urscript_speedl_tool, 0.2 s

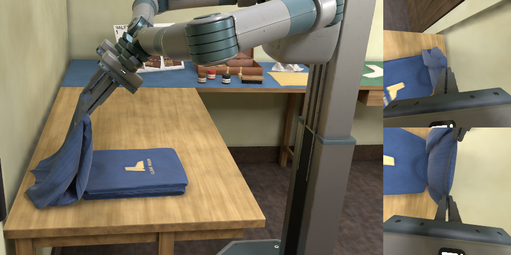R -309 440 1374, -63 76 -14, -74 -65 -16, 7. L -272 438 1205, -63 76 -14, -74 -65 -16, 4. Base. Camera 710, 2 37 93, 100 -5 0

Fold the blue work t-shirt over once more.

speedl(in_tool([-0.003, -0.099, -0.009, -0.01, 0.00, 0.00]), a=5) # right
rq_move(245) # right
speedl(in_tool([0.000, -0.098, -0.011, -0.04, 0.00, 0.01]), a=5) # left
rq_move(254) # left
set_base([0.000, 0.000, 0.00])
